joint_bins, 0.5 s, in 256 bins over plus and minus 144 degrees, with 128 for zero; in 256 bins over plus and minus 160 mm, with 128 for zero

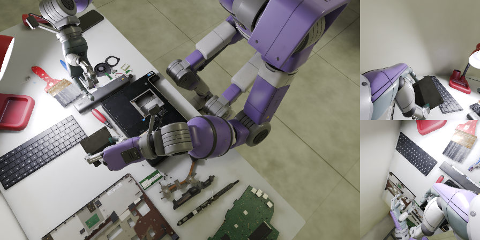R joints 85 58 -42 114 102 -56 120, 548 -79 206, 3 100 0, 26 0 -97, 47, tips 15 5 123, 15 89 124, 7 44 74, -10 40 66. L joints 56 13 -12 116 34 -59 35, 613 45 121, 20 -69 -69, -97 -7 -21, 45, tips 15 -7 120, 15 -89 118, 7 -44 64, -10 -42 57. Torso joints 100. Base. Camera 655 340 788, -35 -30 -89, -76 65 8

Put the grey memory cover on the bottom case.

129 127 127 130 123 129 133 125 128 128 128 128 128 128 128 128 128 128 128 128 122 129 131 128 148 140 122 77 128 128 128 128 128 128 128 128 128 128 128 128 128 128 128 128
